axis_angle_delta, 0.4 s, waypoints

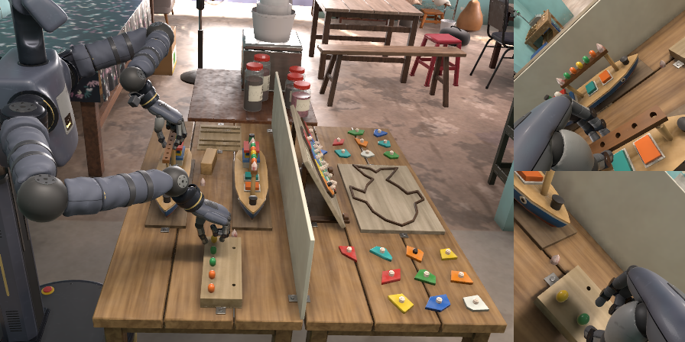R 531 -329 79, 0 0 -100, 98 18 0, 16, tips 15 25 124, 15 69 125, 6 43 74, -10 40 66, -21 39 59. L 412 1 194, 0 0 -100, -100 7 0, 15, tips 15 -31 124, 24 -60 126, 6 -61 125, -10 -42 56, -22 -42 51. Camera 467 -1463 914, 13 87 -48, 99 -11 6

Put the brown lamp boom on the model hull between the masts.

right position: 0.0 0.1 0.0; gripper: 1.6; thumb: 0.0 0.0 0.0; index: 0.0 -0.1 0.0; middle: 0.0 0.0 0.0; ring: 0.0 0.1 -0.1; little: 0.0 0.0 0.0
left position: 0.0 0.1 -0.3; rotation: -0.76 0.35 -0.55 0.2; gripper: 0.0; thumb: 0.2 -2.2 -0.7; index: -0.2 1.2 -0.4; middle: 0.0 0.9 -0.4; ring: 0.0 0.0 0.0; little: 0.0 0.0 0.0
